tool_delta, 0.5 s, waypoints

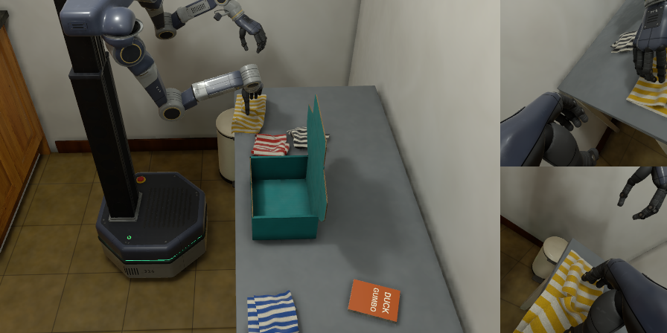R -13 1200 1612, 0 100 1, 5 -1 100, 82, tips 16 -2 125, 20 94 127, 4 98 125, -12 97 122, -28 98 106. L 4 1101 1863, 12 99 -7, -87 14 48, 42, tips 15 -18 124, 21 -76 125, 4 -76 125, -13 -76 122, -28 -78 110. Base. Camera 2044, 0 69 72, 100 0 0

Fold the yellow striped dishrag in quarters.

R521489499500500500489t499505500i501494498m500491500r500492500l500494503 L500500500500500500501t500500500i500500500m500500500r500500500l500500500 B500500500
